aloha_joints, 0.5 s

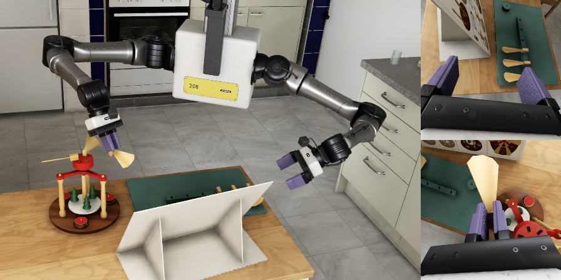R joints 102 53 -101 102 -77 54 -11, 577 -214 260, 30 47 -83, 84 -55 -1, 11. L joints 36 72 -35 108 120 -57 129, 485 322 212, 27 -79 -55, -93 -35 5, 94. Torso joints 472. Base. Camera 1898 264 1101, -86 -12 -50, -18 98 9
[0.625, 1.261, -0.618, 1.892, 2.096, -0.986, 2.248, 1.00, 1.780, 0.931, -1.765, 1.783, -1.338, 0.935, -0.194, 0.12, 0.472, 0.000, 0.000, 0.000]

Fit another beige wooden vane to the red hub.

[0.626, 1.261, -0.618, 1.892, 2.096, -0.987, 2.248, 1.00, 1.718, 0.951, -1.687, 1.557, -1.164, 1.057, -0.584, 0.06, 0.472, 0.000, 0.000, 0.000]
